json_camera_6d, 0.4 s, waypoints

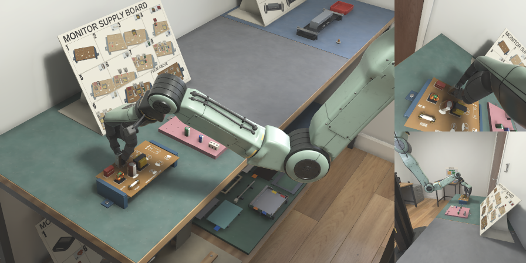R -190 50 1260, -10 78 61, -74 -47 48, 0, tips 19 42 148, 22 69 150, 8 54 76, -13 52 68. Camera 876, 6 -80 -59
{"arm": {"position": [-0.190, 0.050, 1.260], "rotation": [-0.663, 0.409, -0.627, -0.743, -0.466, 0.481], "gripper": 0.000, "thumb": [0.019, 0.042, 0.148], "index": [0.022, 0.069, 0.150], "middle": [0.008, 0.054, 0.076], "ring": [-0.013, 0.052, 0.068]}}

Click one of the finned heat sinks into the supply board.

{"arm": {"position": [-0.191, 0.052, 1.260], "rotation": [-0.663, 0.409, -0.627, -0.743, -0.466, 0.481], "gripper": 0.000, "thumb": [0.022, 0.062, 0.142], "index": [0.025, 0.049, 0.143], "middle": [0.008, 0.053, 0.077], "ring": [-0.013, 0.052, 0.068]}}
